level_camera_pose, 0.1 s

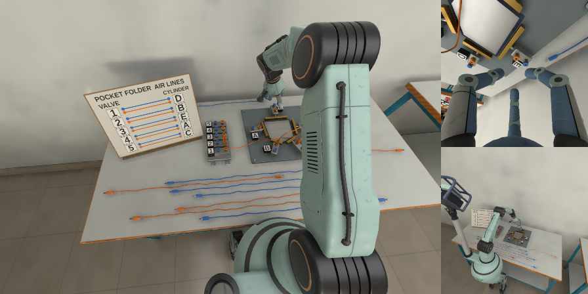R 273 598 621, 38 91 18, -23 -9 97, 42, tips 0 -29 147, 25 15 146, -25 15 146. Base. Head -5 60. Camera 1551, 0 87 50, 100 0 0
R568649405538591518477491597042t500500500i500500500m500500500 B500500500 E500500

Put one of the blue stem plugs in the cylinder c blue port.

R566651409541589521451502587042
